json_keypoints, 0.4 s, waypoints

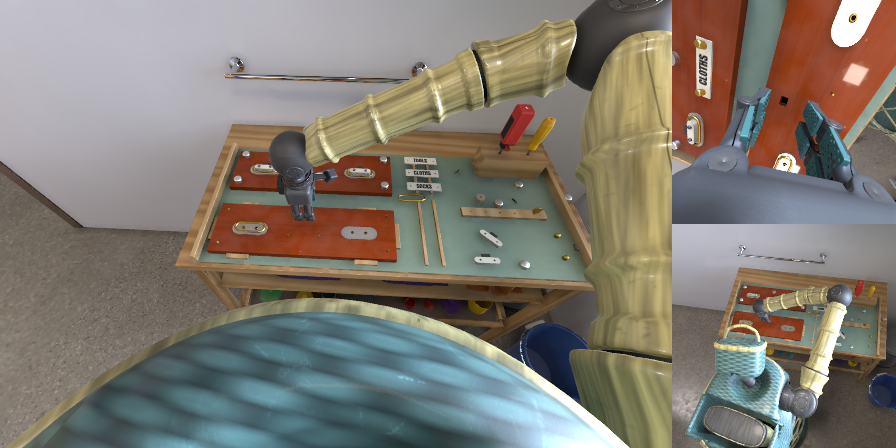R 563 201 97, 22 5 -97, -95 -19 -23, 46. Base. Camera 120 16 700, 55 13 -82, 22 -97 0
{"arm": {"points": [536.0, 195.5, 213.5, 594.2, 207.2, 104.2, 531.6, 194.8, 89.2]}, "base": [0.0, 0.0, 0.000]}

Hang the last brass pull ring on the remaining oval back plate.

{"arm": {"points": [627.0, 52.7, 215.3, 672.0, 62.4, 99.7, 608.4, 47.9, 92.4]}}
